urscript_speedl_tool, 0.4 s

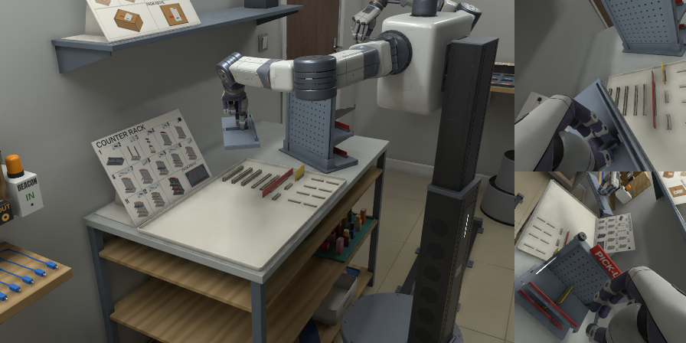R 411 322 2011, -13 98 15, -78 -1 -63, 13, tips 15 32 124, 23 61 125, 6 61 125, -10 40 66, -22 39 59. L -55 479 1460, 4 100 0, 6 -1 -100, 5, tips 16 -35 124, 24 -56 125, 4 -55 124, -10 -43 56, -20 -38 54. Base. Camera 791, -1 40 92, 100 2 0

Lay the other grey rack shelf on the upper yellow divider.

speedl(in_tool([0.000, 0.000, 0.000, 0.00, 0.00, 0.00]), a=5) # right
rq_move(220) # right
set_thumb([0.000, 0.000, 0.000]) # right
set_index([0.000, 0.000, 0.000]) # right
set_middle([0.000, 0.000, 0.000]) # right
set_ring([0.000, 0.000, 0.000]) # right
set_little([0.000, 0.000, 0.000]) # right
speedl(in_tool([0.086, -0.046, -0.210, 0.01, -0.01, -0.42]), a=5) # left
rq_move(255) # left
set_thumb([0.000, 0.000, 0.000]) # left
set_index([0.000, 0.000, 0.000]) # left
set_middle([0.000, 0.000, 0.000]) # left
set_ring([0.000, 0.000, 0.000]) # left
set_little([0.000, 0.000, 0.000]) # left
set_base([0.000, 0.000, 0.000])
